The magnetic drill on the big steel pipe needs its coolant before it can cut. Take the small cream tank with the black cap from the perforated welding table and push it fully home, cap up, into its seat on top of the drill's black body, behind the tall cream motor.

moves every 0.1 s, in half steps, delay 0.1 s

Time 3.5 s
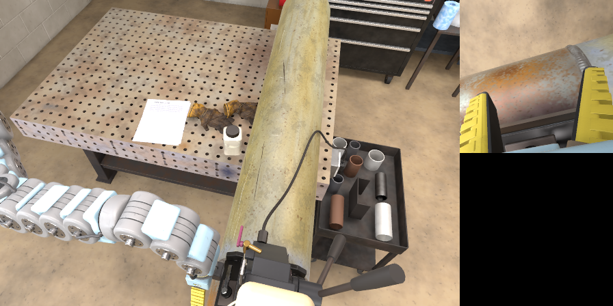C553 R484711309500600500525500597092e429650324

hold
R497500514500502500500
R492502536497504501500
R490506563498506499500
R493506588499506497500
R496504602501506496500
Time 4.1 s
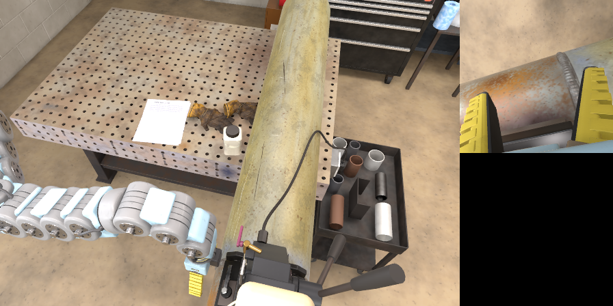C553 R482712319501600498528501596092e427654327

R501502606506508496500
R508500604509508495500
R518498606509506495500
R523498604510506496500
R526496601513508494500
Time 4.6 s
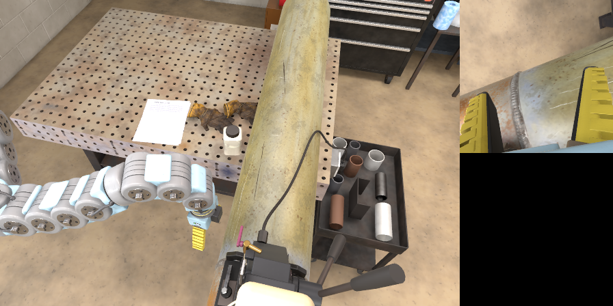C553 R484712349505600503534496594092e425659341

R525496598513508494500e516506541
R525496598513506494500
R525496594514508497500
R524498591516508498500
R522498584516508498500
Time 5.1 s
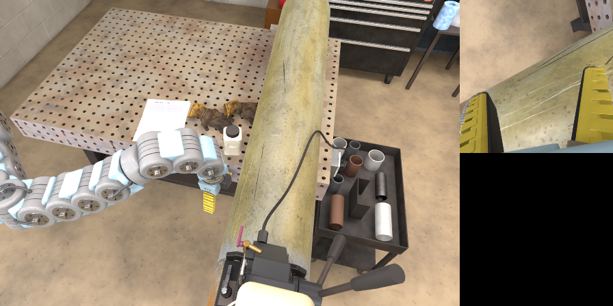C553 R491711376510598514541483590092e431661353

R518496578518510499500
R518496574522512498500
R517496571525512502500e513508510
R515496569529514503500
R516494562532516502500
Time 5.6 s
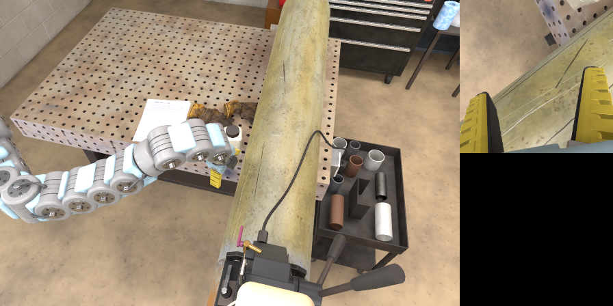C553 R496710395511595530549468581092e436664361

R512496556533516503500
R511496552533516505500
R513494544533516503500
R510494540534514501500
R505496536535514499500
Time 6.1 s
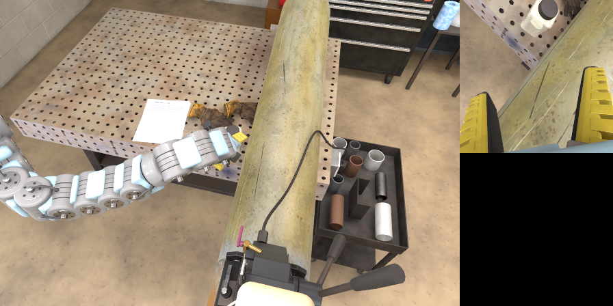C553 R500708412515580558563447557092e438675361

R506498535536516497500
R503500529535516494500e469574513
R501500524532516491500
R500502522529516492500
R501504520526516493500
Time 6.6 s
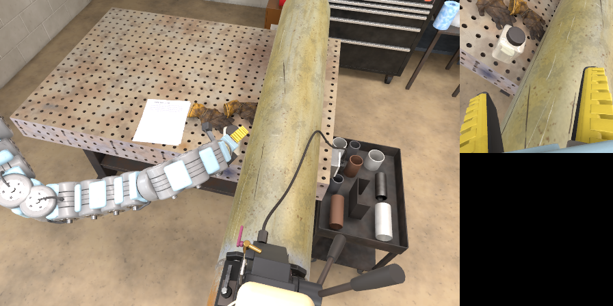C553 R500708419526561575567433532092e432693365

R501504518525516493500e472570558
R499506519525518493500e474576569
R495514524526520495500
R491516527526520495500
R491520529526522495500
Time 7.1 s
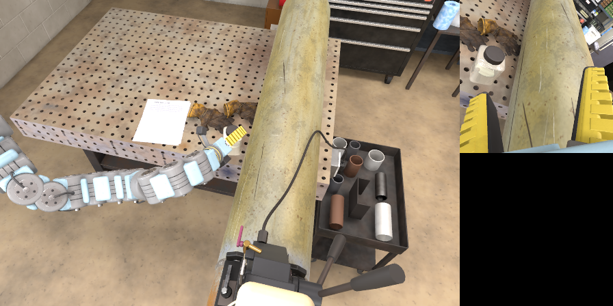C553 R500709425542540581566425503092e424712381

R490522530527524498500
R485524531527526498500
R482526534524528499500e439574577
R478528539524528499500
R480524539524530494500
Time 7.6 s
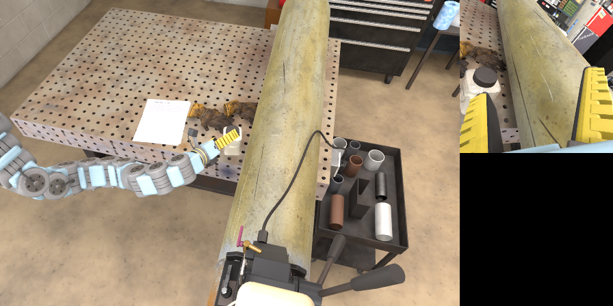C553 R495716434563517576560428466092e409729403

R477532540522530494500
R475530542520532493500e408552577
R474532543521532491500e408556569
R472528543520532489500
R473528541518534492500
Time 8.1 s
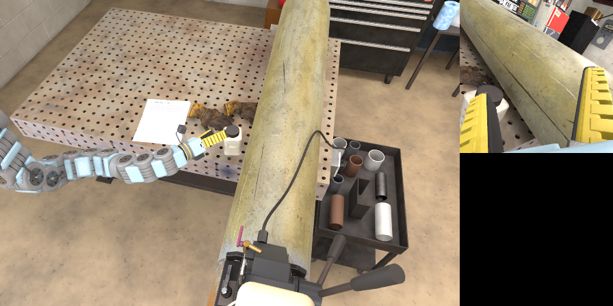C553 R488724445582499558543435438092e386742424

R474528543519534495500
R474528543520534497500
R476528544519534501500
R478524543520534504500
R482522540520532508500
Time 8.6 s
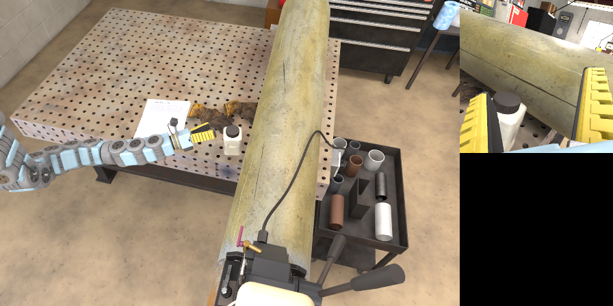C553 R481731457595489530520448417092e365747440

R484524541522530511500
R485518542521530513500
R488516540521530513500
R493514538522528511500e503490536
R495514535523528512500e516502530
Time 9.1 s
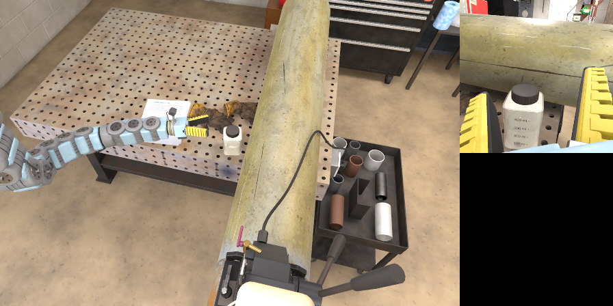C553 R477737467600495502500467405092e357744452

R497516533522528511500
R498514532522530511500
R501510530520530508500
R502508527521530506500
R504506521520528508500
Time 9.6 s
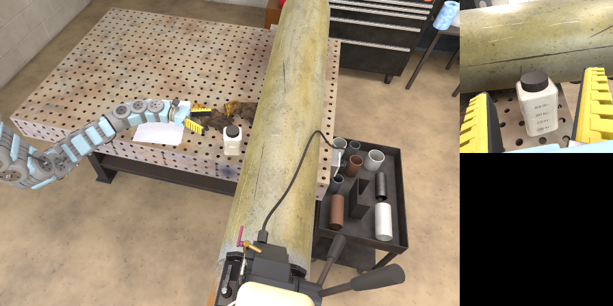C553 R476741476596505474475487404092e365742460

R503504519520524510500
R503504519518522509500
R506504517515518510500
R507502514511512511500
R503502508505506509500
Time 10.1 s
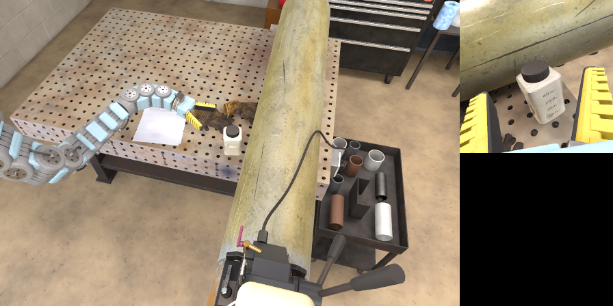C553 R477743481588518457456500410092e380731466

hold
R500498500502500501500
hold
R504500500
R519508497499498497500
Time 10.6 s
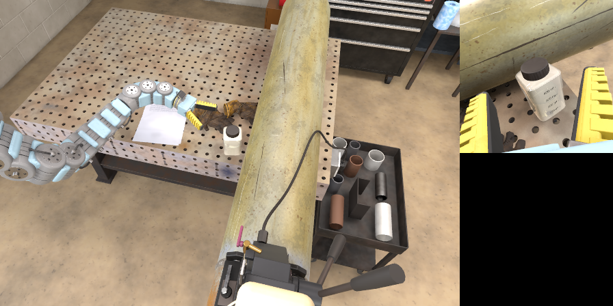C553 R478743481587521456455500411092e383727467

R536514491497494497489
R557520482497494497500
R569522474499494497484
R570520470
R561518473500496500495
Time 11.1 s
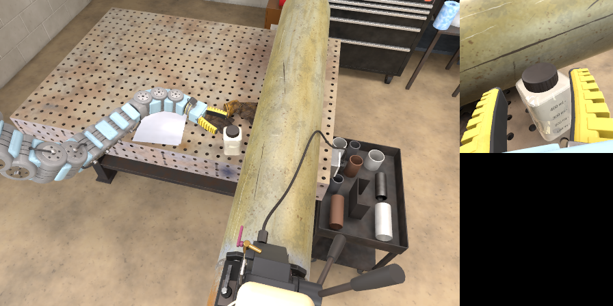C553 R491748476589518458457500410073e392730463

R551510480
R542508482
R527508487
R516504491
R508500497
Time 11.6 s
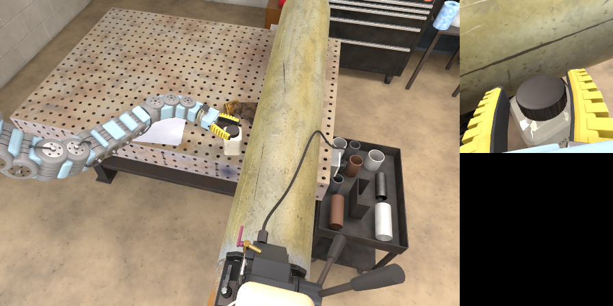C553 R503751471590517459459499409069e403729460

R503498499501500498497
R500500500501500498496
hold
R502498501500500500460
R501498503500500500460
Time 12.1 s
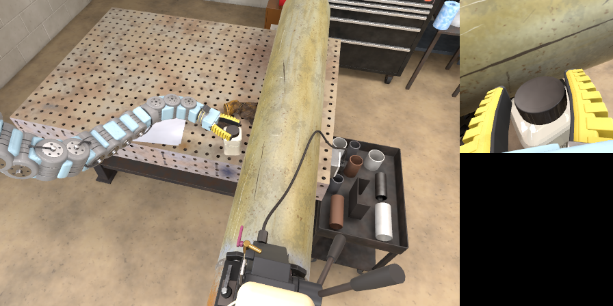C553 R503751471590517459459500409065e404729459

R499500502502500501460
R499500502502500501490
R499500502500500500490
R499500502499500502490
hold
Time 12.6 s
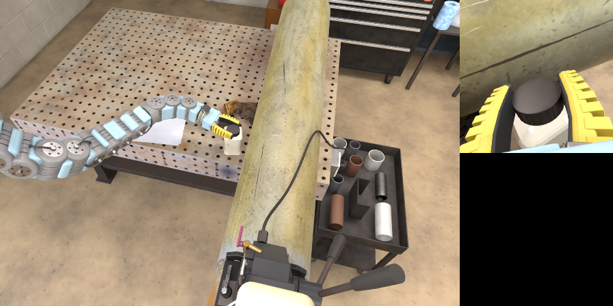C553 R504750471590517459458500409052e404729459

hold
hold
hold
hold
hold
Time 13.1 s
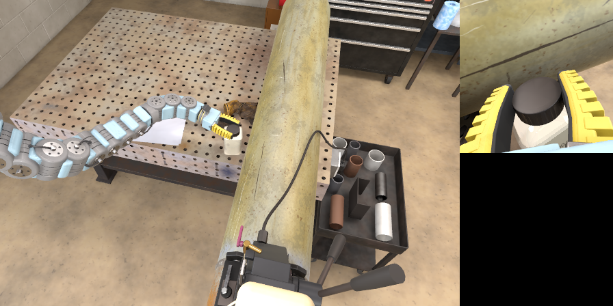C553 R504750471589517459458500409052e404729459

R499502502
R499502504
hold
hold
R497500501
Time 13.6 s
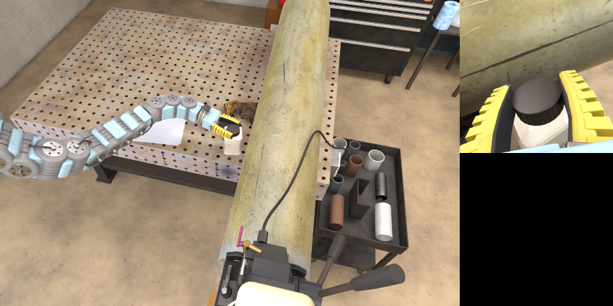C553 R504750471589517459458500409052e404728459

R497494501e498494499
R499484502e500482500
R502470501e498472499
R503460499e501464498
R500452500e499460497
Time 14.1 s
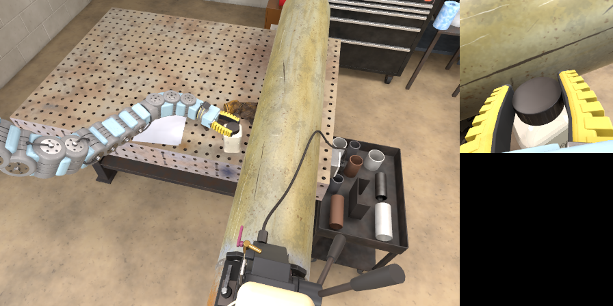C553 R503746471589518459458500409052e404725460

R503456499e499464497
R503466499e500468500
R500466500e498468499
R499468502e498468499
R500468500e498470499
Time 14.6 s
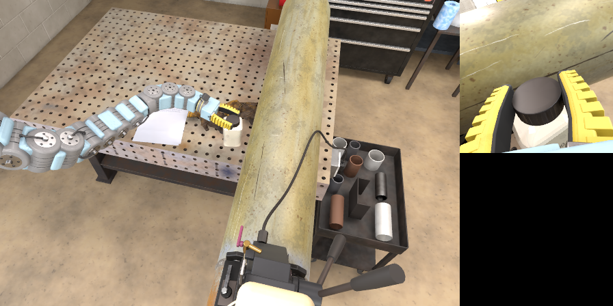C553 R503736471589518459458500409052e404715459

R500470500e498470499
R502468501e500466500
R502464501e500466500
R500466500e498468499
R500468500e498468499
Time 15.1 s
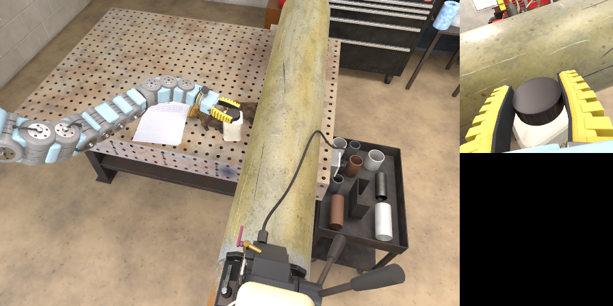C553 R503726471589518459458500409052e404706459

R499466502e500466500
R502466501e500466500
R503464499e500466500
R500464500e498466499
R500466500e500464500
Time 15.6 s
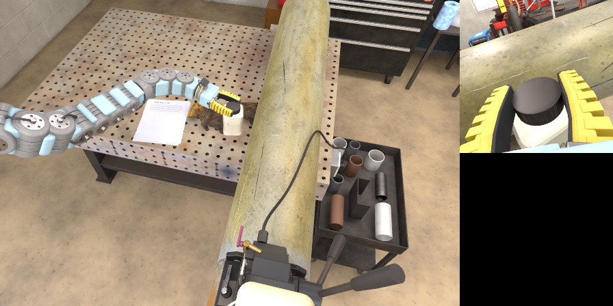C553 R503718471589518459458500409052e404697459

R500464500e501462498
R502462501e500464500
R500464500e498466499
R499466502e498468499
R500470500e500470500
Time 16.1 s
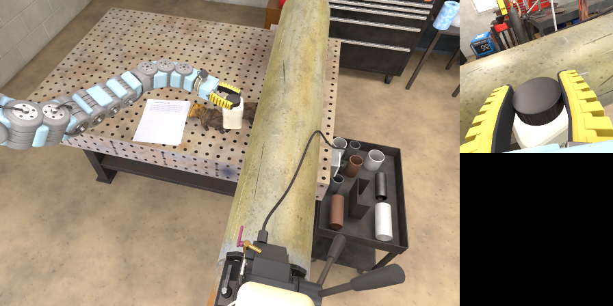C553 R503707471589518459458500409052e404687459

R502470501e500470500
R502476501e500472500
R500486500e500480500
Re500490500
hold
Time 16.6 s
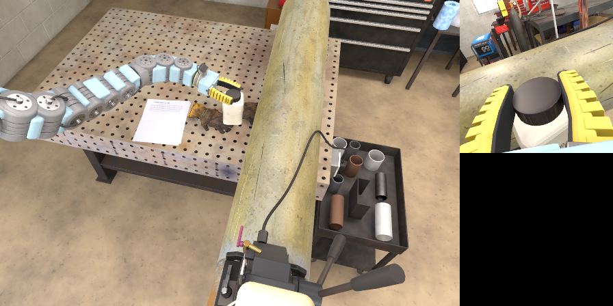C553 R503702471589518459458500409052e404680459

hold
R501496498
R505486483
R509474463
R512462438499502497500
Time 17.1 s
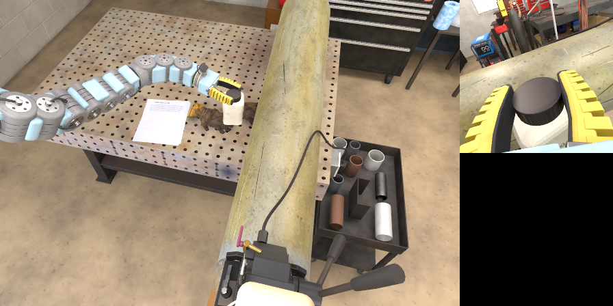C553 R504700469589518459458500409052e404680458

R512452421499504497500
R512446410498506499500
R509446413
R506448414499506497500
R505444413499508497500
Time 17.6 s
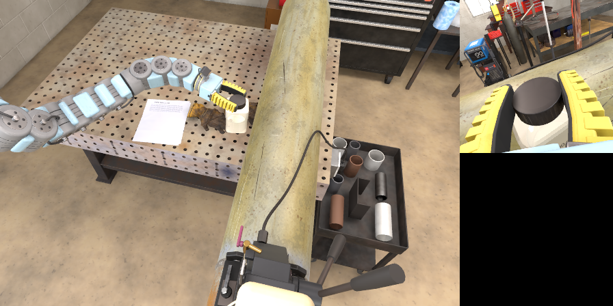C553 R507687446588518457456501410052e399682450

R503446413498506499500
R500448414498506499500e495488485
R498444413
R494444418498506499500
R491446415498506499500
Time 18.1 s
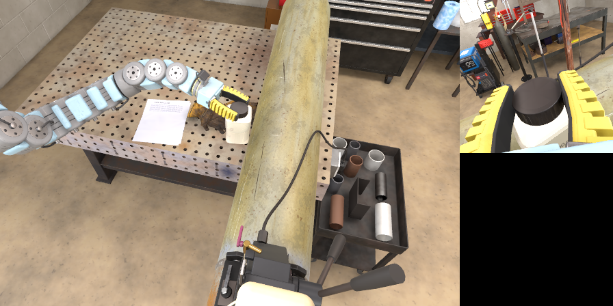C553 R507671421586518452452500412052e397678445

R490446416501506498500
R490442416501506498500
R487444419498506499500
R482444417498506499500
R480442421501506498500
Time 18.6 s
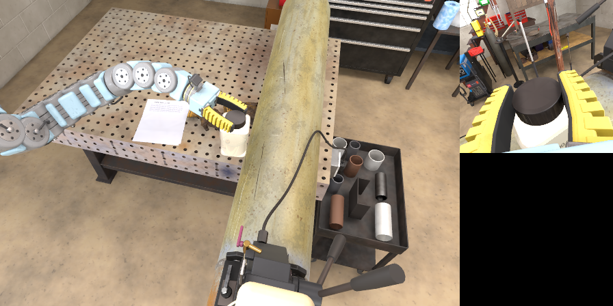C553 R504657397584518448448499415052e397668440

R481440423501506498500
R479440425501506498500
R476438426
R473438427500504500500
R473440429500504500500
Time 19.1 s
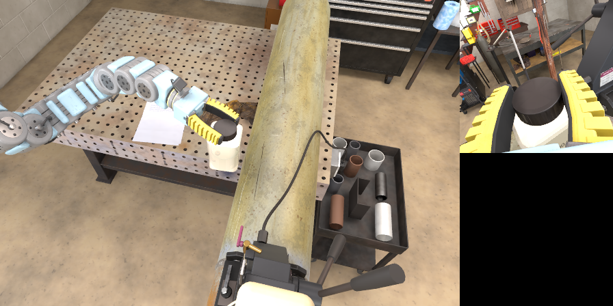C553 R497640374582518445444500417052e401659435

R469440427501504498500
R466438428499504497500
R464438428
R464438429500504500500
R462436429
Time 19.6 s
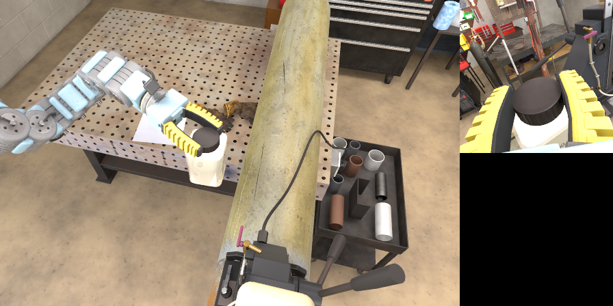C553 R488626355581517443442500418052e405647428

R460436432498502499500
R459438436
R464448449
R477462467
R490478483
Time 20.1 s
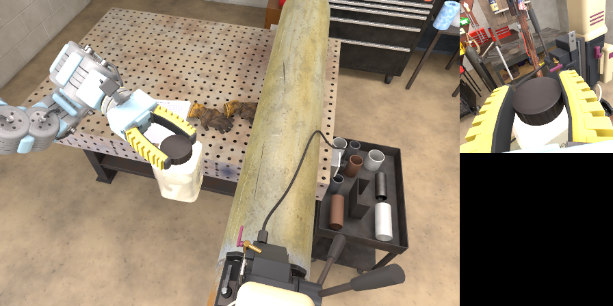C553 R477611337580518442441500419052e409633418

R498492495
hold
hold
hold
hold
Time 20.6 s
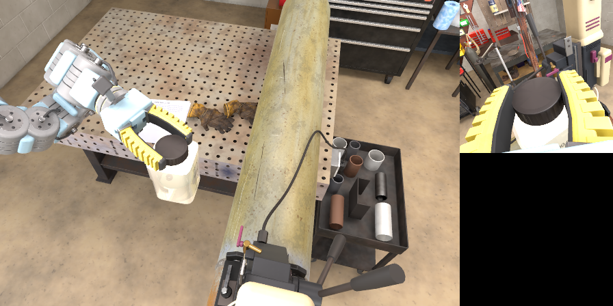C553 R475608334579517442441500419052e410631416

hold
R501496498
hold
hold
Re541548473
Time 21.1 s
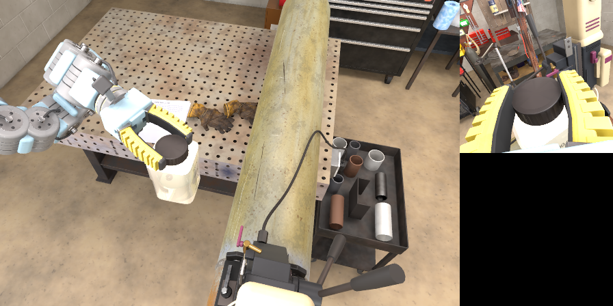C553 R475608334579517442441500419052e410631416

hold
R506490496e516508487
R515474489e536508465
R531454476500500500500e551508438
R550440462e555494410
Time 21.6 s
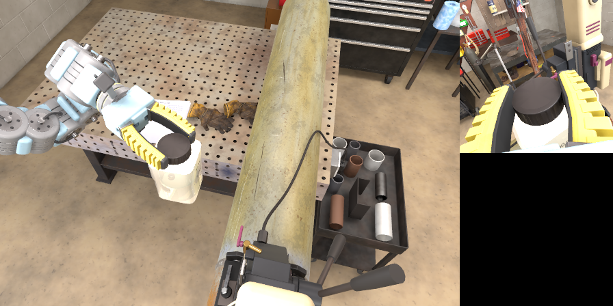C553 R478604333579517441440500420052e414632413

R561442449e545486398
R567454445
R568464443499496497500
R570474440
R571486436
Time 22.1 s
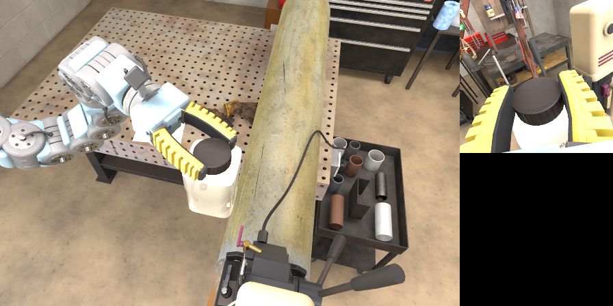C553 R496592318578518440439500421052e427629385

R569496435
R564500437
R554506442
R541508452
R528508462500498500500
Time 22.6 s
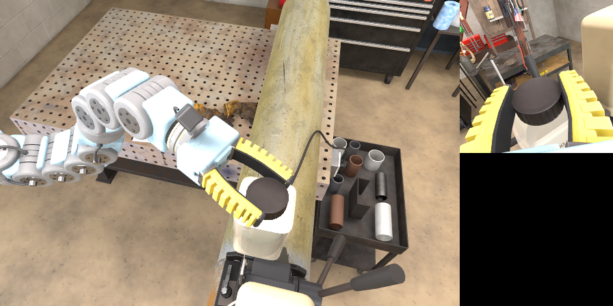C553 R514593300578517440439500421052e431627357

R519504473
R512502481
R507500492
R503498499
R500496500
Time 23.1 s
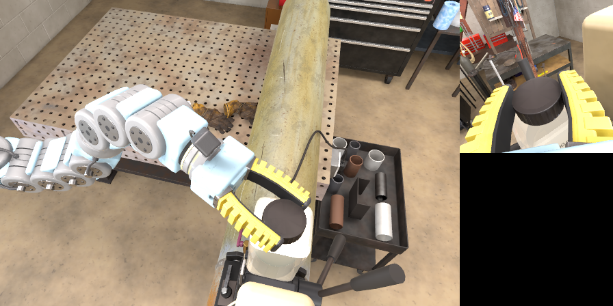C553 R518595294579517441440500420052e432626348

hold
hold
hold
R500498500
R498502499
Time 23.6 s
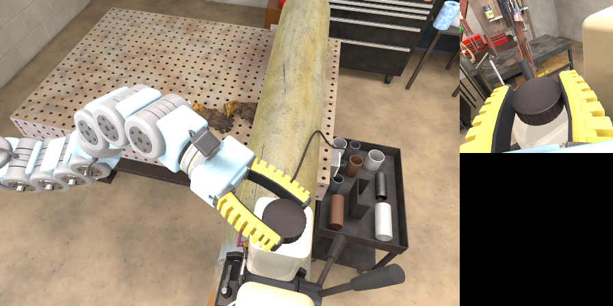C553 R518595294579517441440500420052e432626348

R499508497
R499510497
R499510497
R499510497500500500509
R499510497
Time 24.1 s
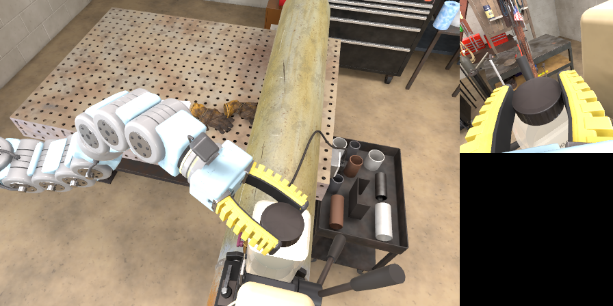C553 R518597294579517441440501420052e431628348

R501510498
R500510500
R500514500
R503518499
R502520501
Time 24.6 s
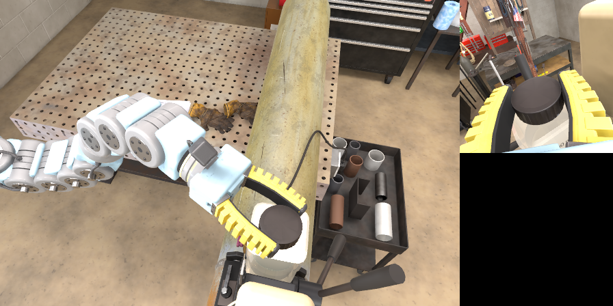C553 R517599294579516441440501420053e431630349

R502522501
R499502502502500501500
R500502500501500503500
hold
hold
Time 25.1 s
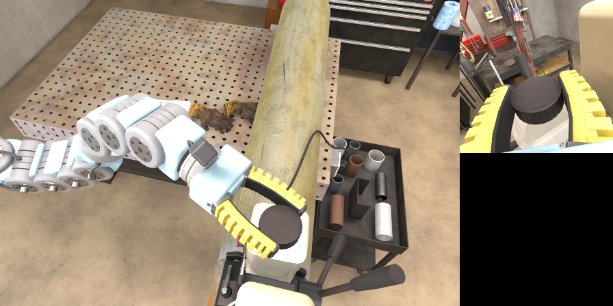C553 R517599294579516441440500420053e431630349

hold
hold
R502502501502500501490
hold
hold
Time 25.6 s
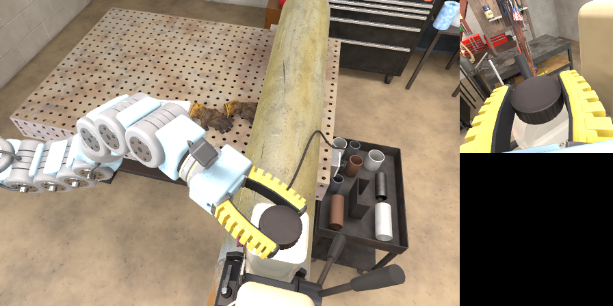C553 R517599294579517441440500420053e431630349

hold
R502500501
R504494501
R504488501
R504486500
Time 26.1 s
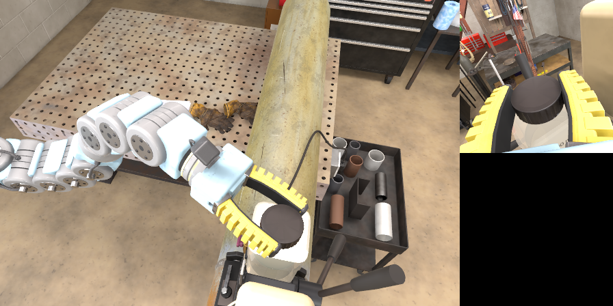C553 R518598294579517441440500420053e431629348

R504488500
hold
hold
hold
hold
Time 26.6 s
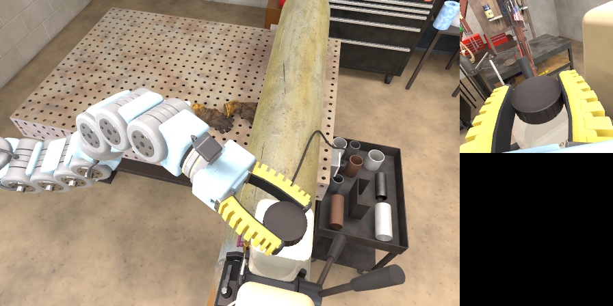C553 R519596294579517441440501420053e432627347

hold
R501498498
hold
R499502497
R499506497
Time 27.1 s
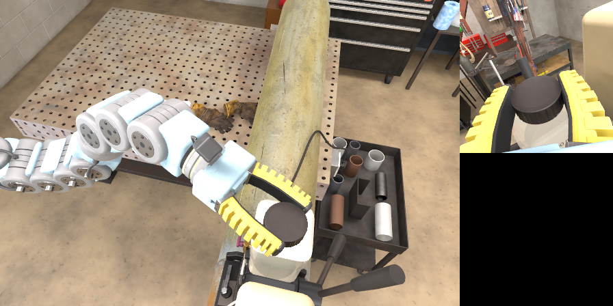C553 R519596294579517441440501420053e432627347

R501508498
R502510501500500500509
R500510500
R500508500
R500512500
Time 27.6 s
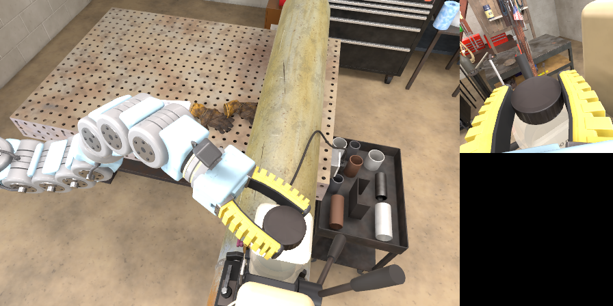C553 R519599293579517441440501420053e431629348

R500516500
R500520500
R501526498
R498502499502500501500
R498502499501500503500
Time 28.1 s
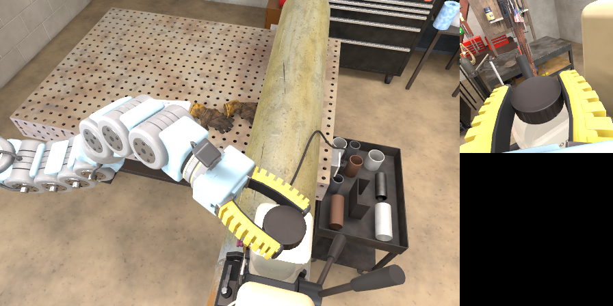C553 R519599294579516441440501420053e431631349

hold
hold
hold
hold
R501504496502500501490
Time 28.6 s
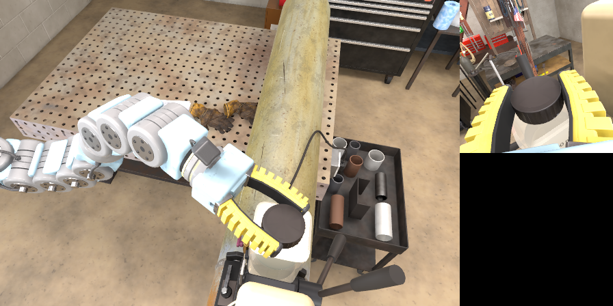C553 R518598294579516441440500420053e431629348

R502502494
R502498494
R502496494
R502494494500500500500
R502492494
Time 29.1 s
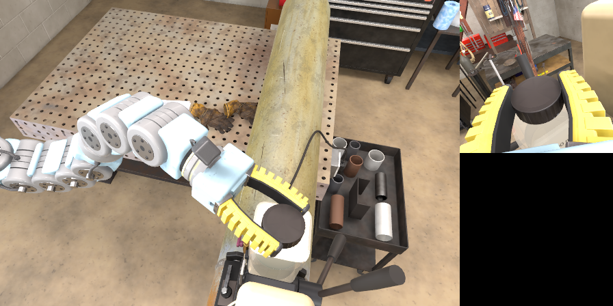C553 R518598294579517441440500420053e431629348

R502488494
R501496498
R501496496
hold
hold
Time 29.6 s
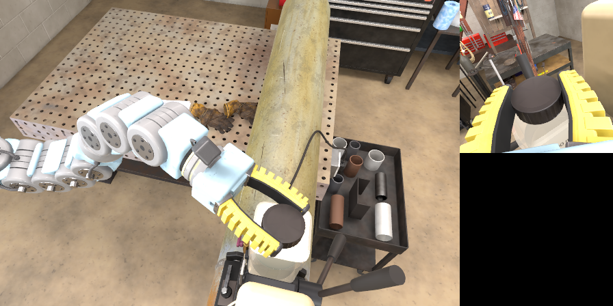C553 R518598294579517441440500420053e431629348

hold
hold
R500498500
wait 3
R501498498500500500540
hold
R501498496
